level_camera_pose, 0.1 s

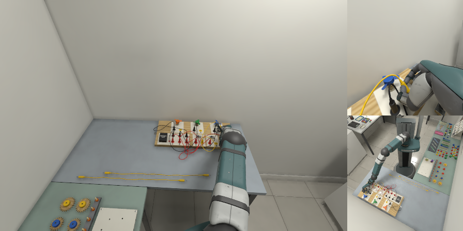R 346 832 868, -32 61 73, 90 -4 43, 1, tips 19 35 107, 19 56 108, 6 45 63. Base. Camera 873, 0 63 77, 100 0 0
R587708467468561573590496543001t500500500i500500500m500500500 B500500500

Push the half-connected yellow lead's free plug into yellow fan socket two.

R587708466468561573590496543000t500507496i501494496
